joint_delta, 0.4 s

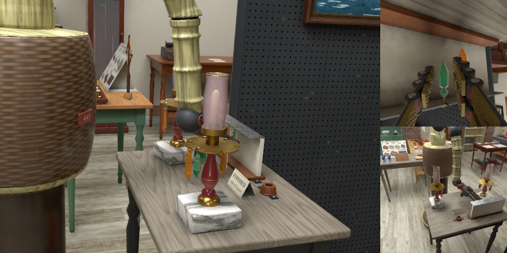R joints -40 54 66 53 -33 -58 4, 452 526 96, 29 85 -45, -95 32 0, 31. Torso joints 474. Base. Camera 683 -865 524, -25 93 -26, 96 27 6

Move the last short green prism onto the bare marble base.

R491513487487506512507492 B500500500
